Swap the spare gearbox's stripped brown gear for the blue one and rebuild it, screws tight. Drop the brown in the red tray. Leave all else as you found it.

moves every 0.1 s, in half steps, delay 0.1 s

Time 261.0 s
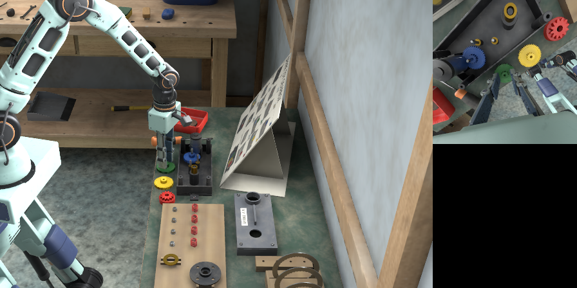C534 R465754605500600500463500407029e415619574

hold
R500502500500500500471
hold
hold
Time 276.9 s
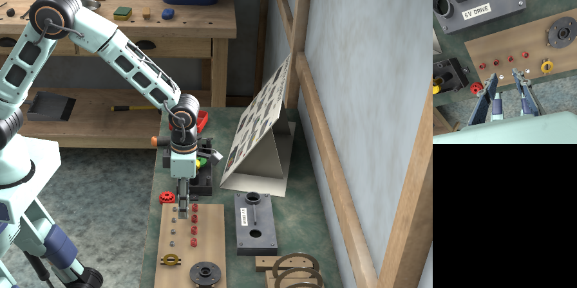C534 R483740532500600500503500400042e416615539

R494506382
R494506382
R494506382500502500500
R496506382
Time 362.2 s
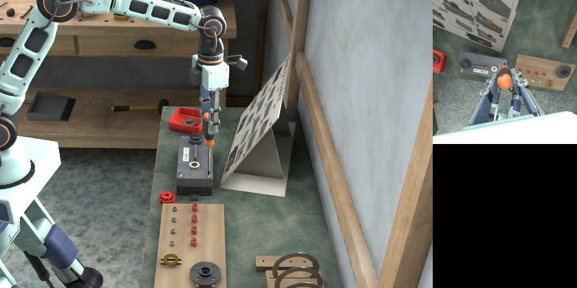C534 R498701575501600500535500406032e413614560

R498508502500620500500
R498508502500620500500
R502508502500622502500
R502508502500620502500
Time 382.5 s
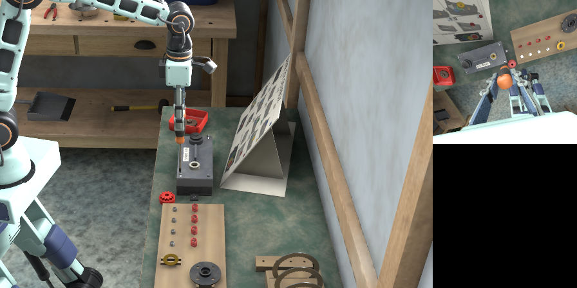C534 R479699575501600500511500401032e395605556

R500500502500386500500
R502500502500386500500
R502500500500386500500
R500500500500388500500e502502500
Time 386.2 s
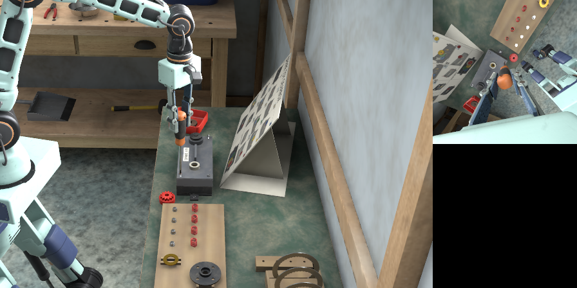C534 R479701575500600500425500434032e395605559

R502506500500620502500
R502506502498620502500
R498504502498612500500
R498496502498570500500
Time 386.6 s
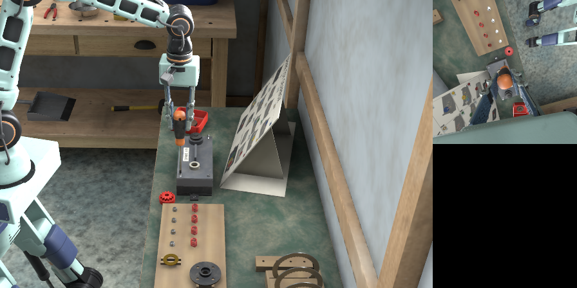C534 R479701575500600500401500517032e395606561

R498490498500518500500
R502490500500458502500
R500494500500410500500
R500500500500392500500
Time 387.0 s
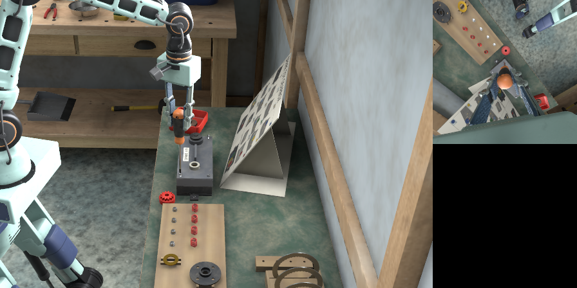C534 R478699575500600500405500533032e395606561

R500500498502388500500
R500500498502388500500
R500498500500386500500e502500498
R500498500500388500500
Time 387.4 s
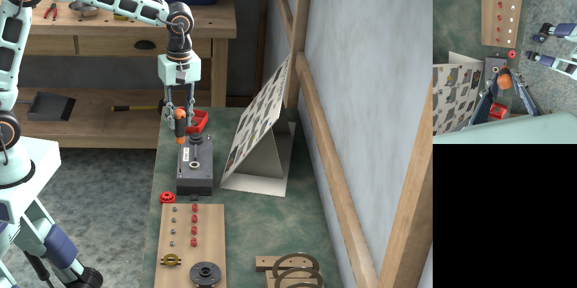C534 R478699575500600500412501452032e395605559

R500500502500386500500
R500500498500388500500
R502500500500386502500
R504500502500386502500
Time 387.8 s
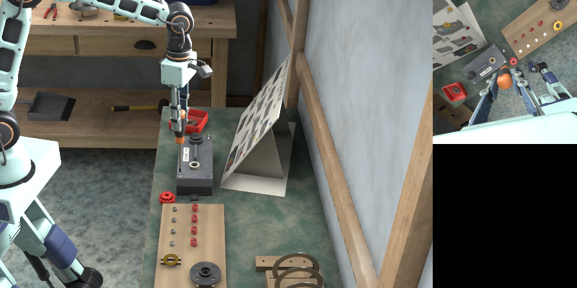C534 R478699575501600500478500402032e395605558

R502500500500386500500
R500498498502386500500
R500498500502386500500
R500500502500388500500
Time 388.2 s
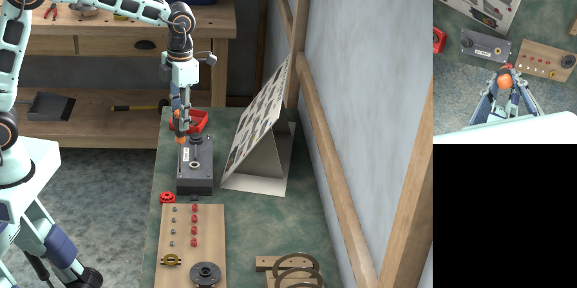C534 R479699575500600500560500420032e396605556

R500500502500388500500
R500500502500388500500
R500500498502386500500
R500500498502386500500
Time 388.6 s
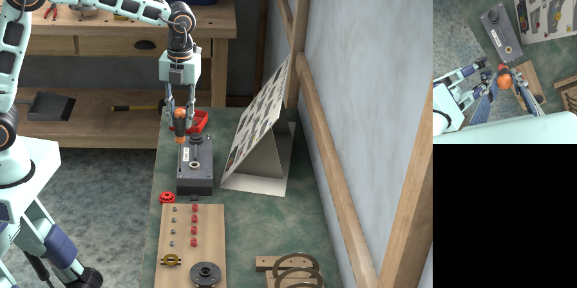C534 R479699575500600500600500493032e397605554

R500500502500386500500
R500502502500386500500
R500502502500396500500
R500500500500436500500
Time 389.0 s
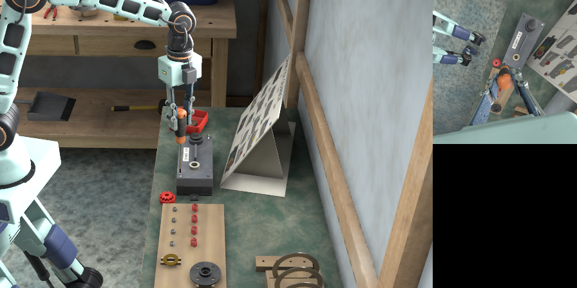C534 R479699575500600500570500571032e397605552

R498500500500476500500
hold
hold
R500504502500500500500
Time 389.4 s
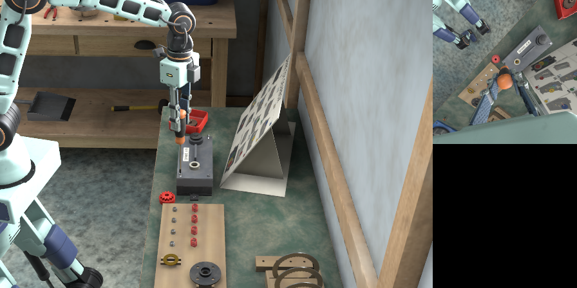C534 R479700575500600500547500588032e397605551

R500510502500502500500
R500510500500524500500
R500506498500552500500e499500510
R500504498500584500500
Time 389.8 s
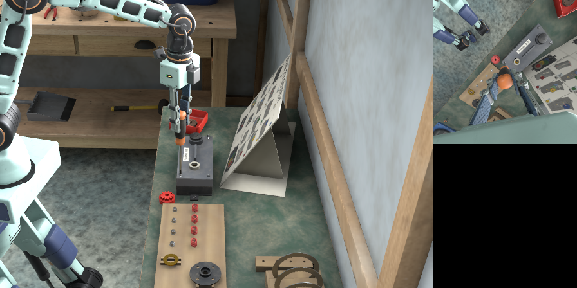C534 R479701575501600500553500585032e398605551

R500506498500606500500
R498506498500618500500
R502506502498620502500
R502504502498622502500
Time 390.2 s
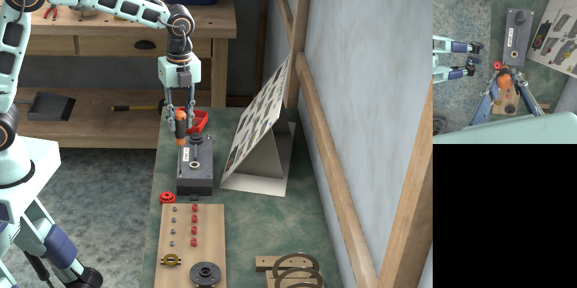C534 R479701575501600501596499528032e396605553

R502504498500620502500
R500506498500622500500
R498506498500622500500
R498506498500620500500
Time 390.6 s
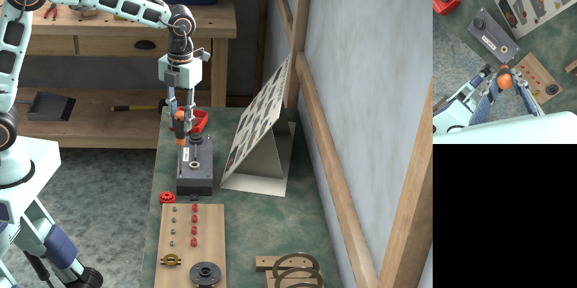C534 R479701575500600500581500442032e397606555

R498506500500622500500
R500506500500622502500
R500506500500622502500
R498506500500620500500e497502518
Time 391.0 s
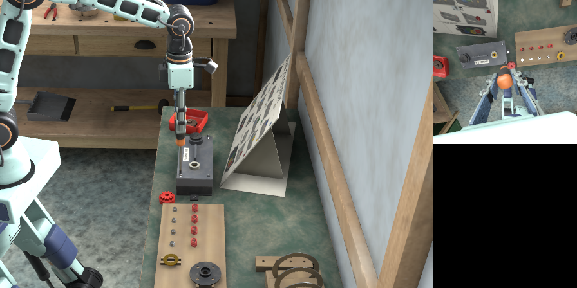C534 R479701575501600500505500400032e396605557

R498506500500622500500
R498506504498622500500
R502506500500620502500
R498506500500622500500
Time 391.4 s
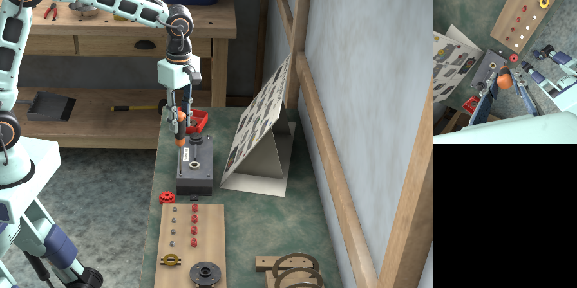C534 R478701575501600500426500433032e395606560

R498506500500622500500
R500506502498622500500
R502504500500610502500
R498496500500570500500
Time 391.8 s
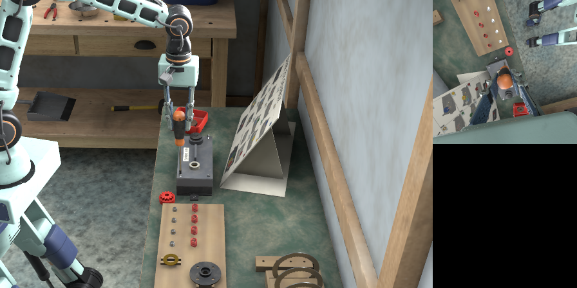C534 R478701575501600500402501517032e395606562

R500490500500520500500
R500488500500458500500
R500494498500410500500
R500498498500390500500
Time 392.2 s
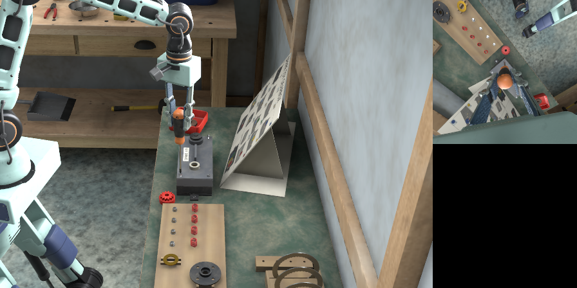C534 R478700575500600500406500533032e394606562

R500500500500388500500
R500500502500388500500
R500500498502386500500
R504500498502386502500
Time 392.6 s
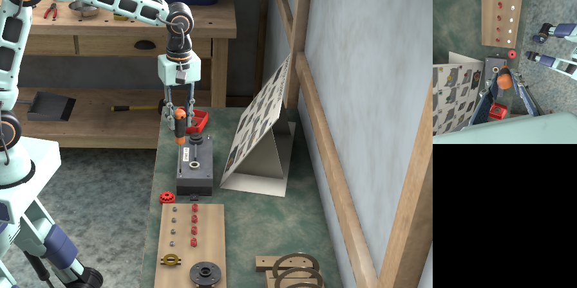C534 R478700575501600500412500452032e395605560

R502500500500386500500
R502500500500386500500
R500498502500388500500
R500500502500386500500
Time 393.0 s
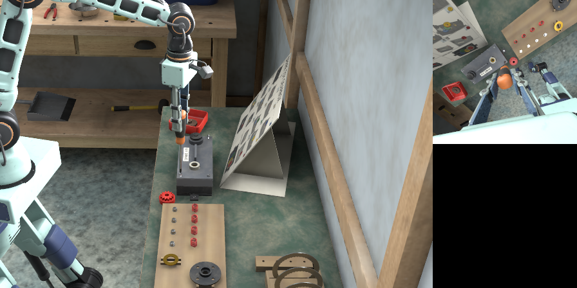C534 R479699575500600500479500402032e396605558

R500500502500386500500
R500500498502386500500e502500498
R500500498502388500500
R500500502500386500500
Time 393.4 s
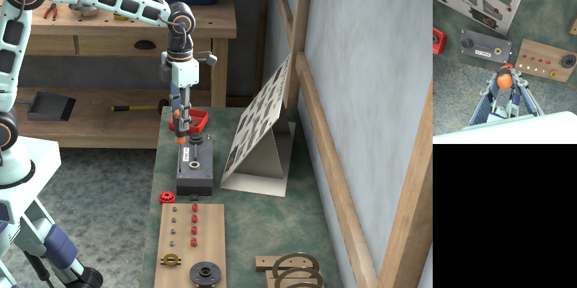C534 R479699575500600500559500420032e396605556

R502498500500386500500
R500498502500386500500
R500500502500388500500
R500500502500386500500
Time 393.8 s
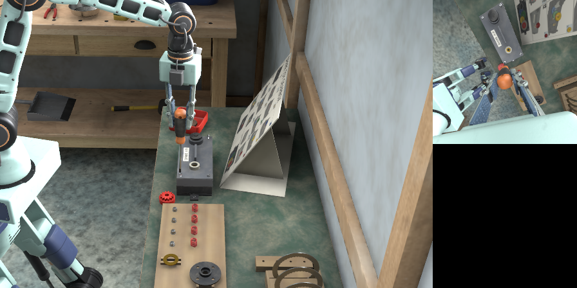C534 R479699575500600500600500493032e397605554

R500502500502386500500
R500502498502386500500
R498500502500396500500
R498500502500434500500
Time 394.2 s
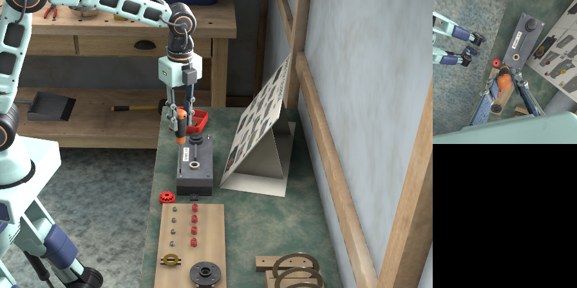C534 R479700575500600500571500571032e397605552

R500500500500476500500
R500500498
hold
hold
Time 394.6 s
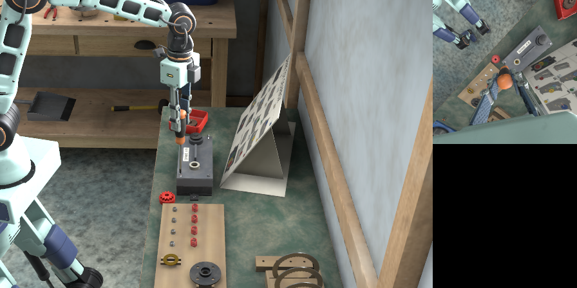C534 R479700575500600500547500588032e397605552

R500506500
R500510498500504500500
R500510498500524500500
R500506498500550500500
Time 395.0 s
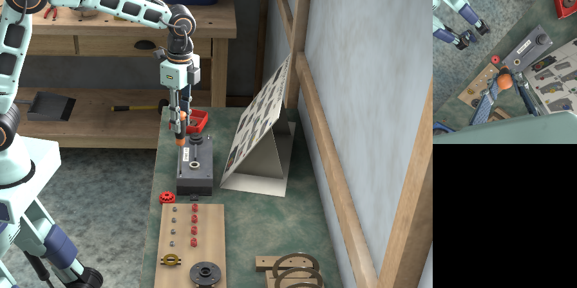C534 R479701575500600500550500587032e398606552

R500506500498582500500
R502506500498608502500
R502506500498618502500
R500506500498620500500
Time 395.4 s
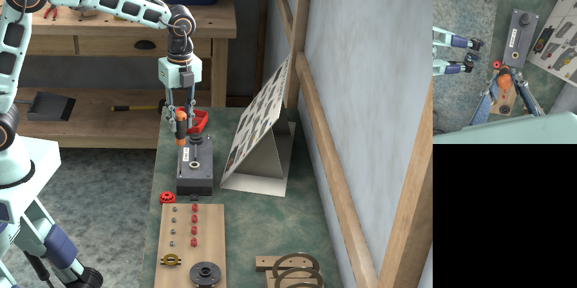C534 R479701575500600500592500538032e397606553

R500506500498622500500
R498506498500620500500
R498506498500620500500e497500516
R498506502498620500500
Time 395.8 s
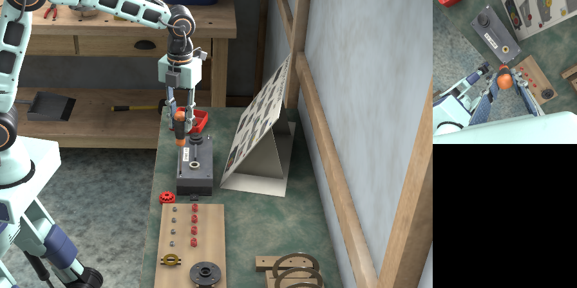C534 R479701575501600500587500451032e397605555

R502506502498620502500
R502506498500622502500
R500506498500622500500
R498506502498622500500
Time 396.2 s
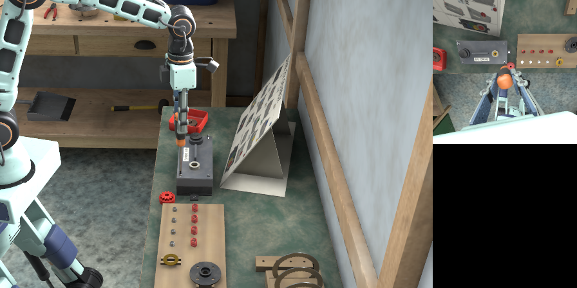C534 R479701574500600500517500401032e397606558

R498506502498620500500
R498506498500620500500
R500506498500620500500
R500506502498622500500
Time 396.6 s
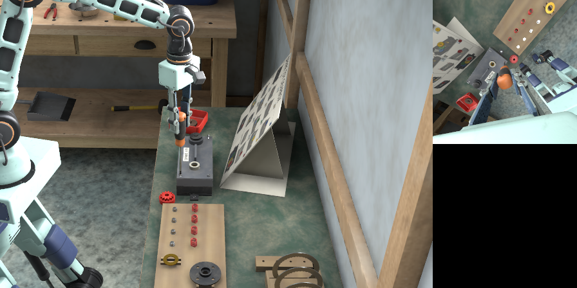C534 R479701574501600500434501425032e396606559

R498506502498622500500
R500506502498622500500
R500506500500620500500e499504520
R500504500500612500500
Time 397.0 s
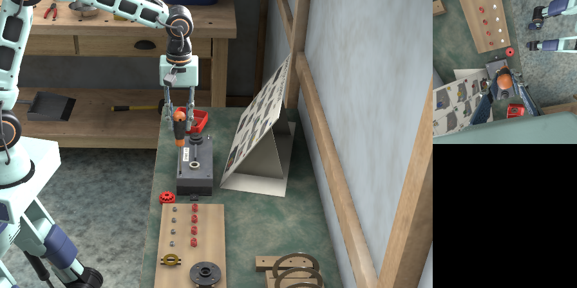C534 R478701575500600500400500506032e395606561

R500496502498572500500
R500490502498520500500
R500490498500458500500
R500494500500410500500
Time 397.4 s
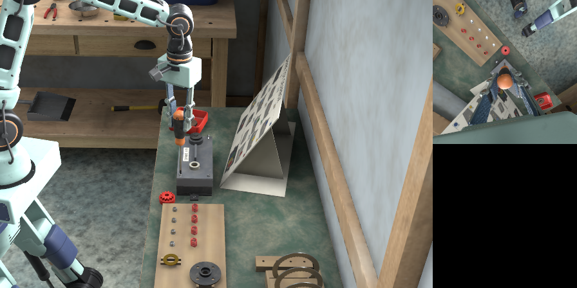C534 R479700575500600500409500541032e394606564

R500498500500390500500
R500500502500388500500
R500500498502386500500
R504500496502386502500
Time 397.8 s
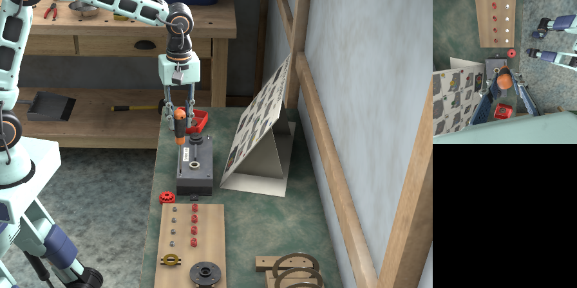C534 R478700575501600500407501462032e394606561

R502500500500386502500
R500500502500386500500
R500498502500388500500
R500500500500388500500
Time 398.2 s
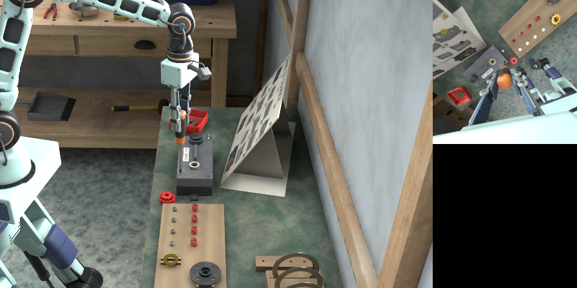C534 R479700575500600500468500405032e396606559

R500500498502386500500
R500500498502386500500
R500500500500386500500
R500500502500388500500
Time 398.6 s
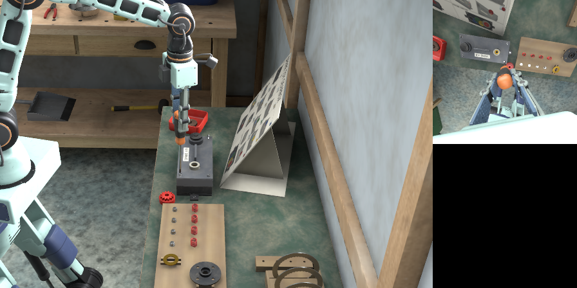C534 R479700574500600500551500414032e396605556

R500498502500386500500
R500498502500386500500
R500500502500386500500e502500498
R500500498502386500500
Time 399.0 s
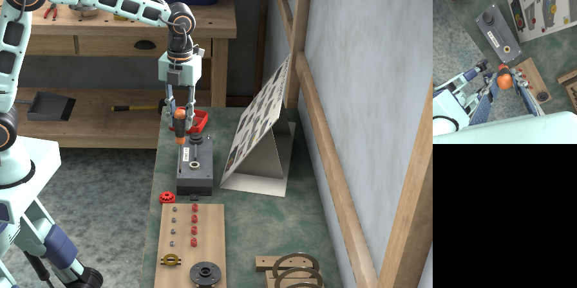C534 R479700575500600500598500482032e396605555

R500500498502386500500
R500500500500386500500
R500502502500388500500
R500502502500394500500
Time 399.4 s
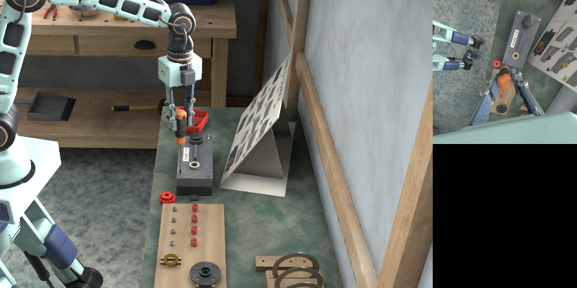C534 R479700575500600500578500562032e397605553

R500500500500432500500
hold
hold
R500500500500500500500
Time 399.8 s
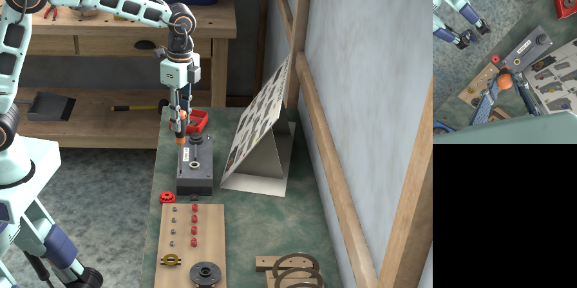C534 R479700575500600500547500588032e397605552

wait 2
R498506500
R498512502500504500500
R500510502500524500500
R500506500500550500500
R500506500500582500500
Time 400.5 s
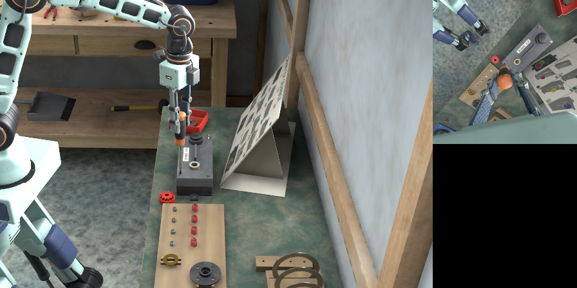C534 R479701575501600500554500584032e397605552

R500506500500608500500
R502506498500616502500
R502506498500620502500
R500506500500620500500
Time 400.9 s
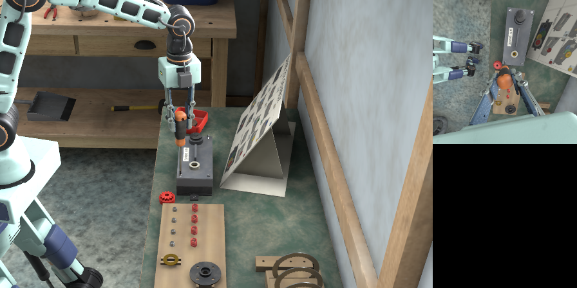C534 R479701575501600500596499528032e397605554

R498506498500620500500e497500518
R500506500500620500500
R502506500500622502500
R502506500500620502500
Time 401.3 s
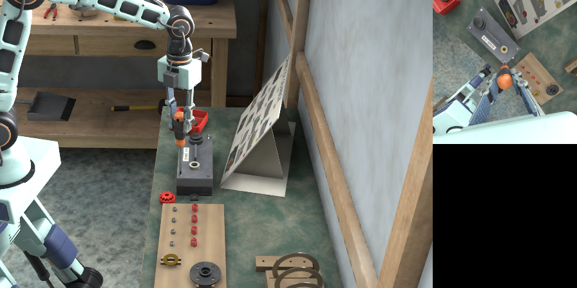C534 R479701575501600500581499442032e396605556

R498506500500620500500
R500506502498620500500
R498506500500620500500
R500506500500622500500
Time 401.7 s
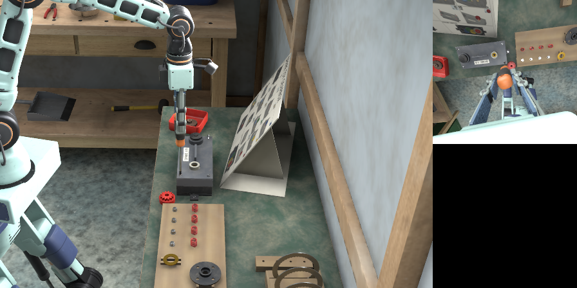C534 R479701575501600500506500400032e396606559

R500506500500620500500
R500506500500620500500
R500506500500622500500
R500506500500620500500
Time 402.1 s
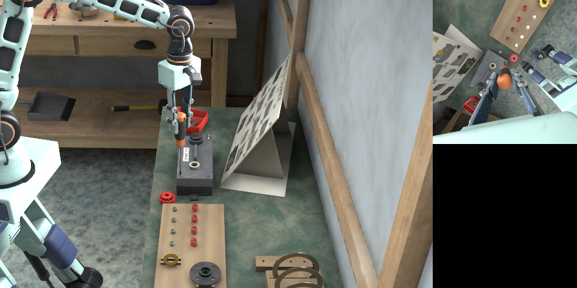C534 R479702575500600500425500434032e395606560

R500506500500620500500
R500506502498620500500
R500504502498612500500e499504522
R500498500500572500500
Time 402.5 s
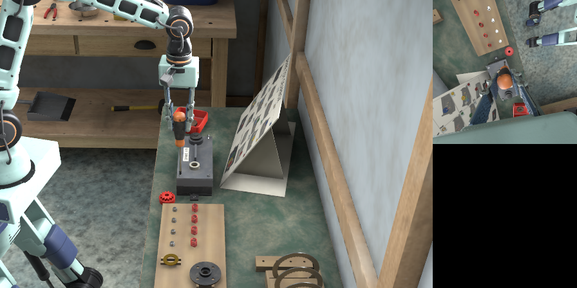C534 R478702575501600500401501517032e395606563

R500490500500518500500
R500488498500458500500
R500494500500410500500
R500500500500390500500
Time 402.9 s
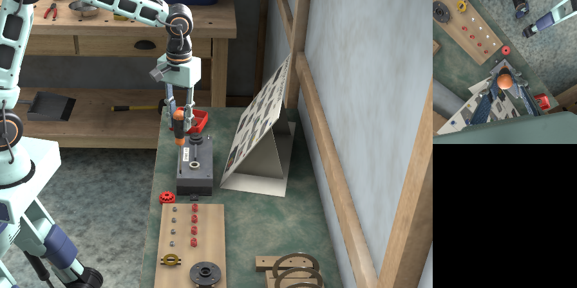C534 R478700575501600500406501533032e394606564

R500500500500386500500
R504498498502386502500
R504498498502386502500
R500500500500388500500
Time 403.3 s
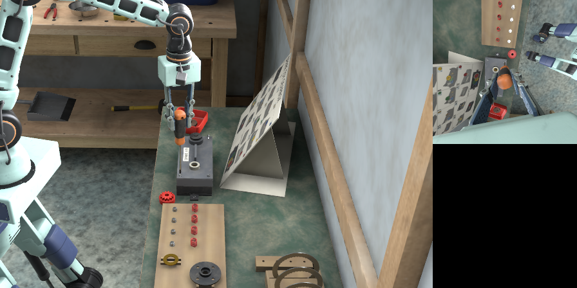C534 R479700575500600500412500452032e395606561

R496500502500386498500
R498500502500386500500
R500500500500388500500
R504500498502388502500
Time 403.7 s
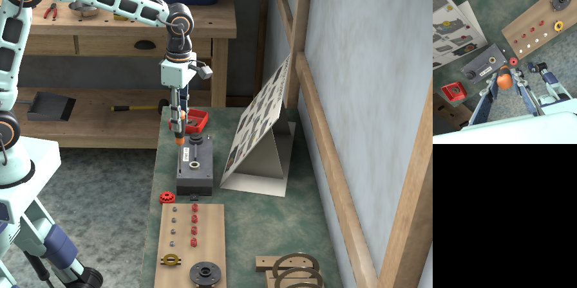C534 R478700575501600500479500402032e395605559

R504500498502388502500
R502500502500388500500
R498500502500388498500
R498498502500384500500
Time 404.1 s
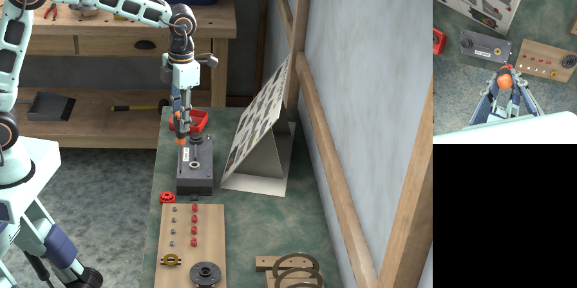C534 R479700575500600500559500419032e397606557

R498500500500386500500
R500500500500388500500e500500498
R500500498502388500500
R500500500502386500500
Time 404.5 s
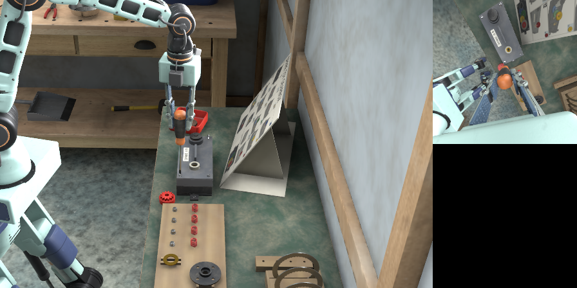C534 R479700575500600500600500493032e397605555

R500502500500386500500
R500500502500386500500
R500500502500394500500
R500500500500432500500
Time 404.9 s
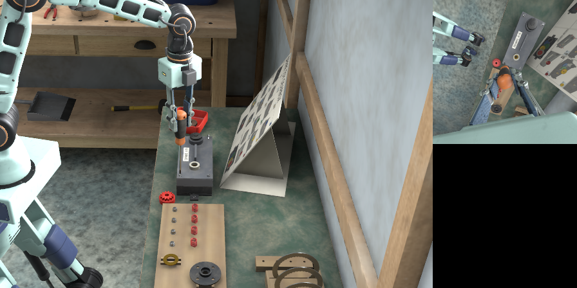C534 R479700575500600500571500570032e397605553

hold
hold
R500500500500500500500
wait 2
R500506500
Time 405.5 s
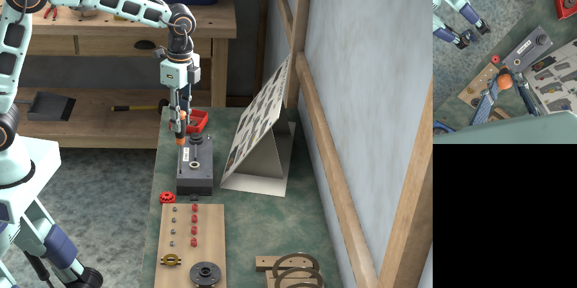C534 R479701575500600500547500588032e397605552

R500510500500504500500
R500510500500524500500
R500506498500550500500
R500506498500578500500
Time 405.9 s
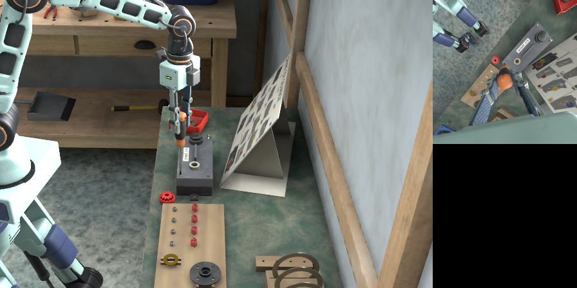C534 R479702575500600500558500582032e398606553

R500506498500600500500
R500506502498612500500
R502506500498614502500
R502506498500608502500
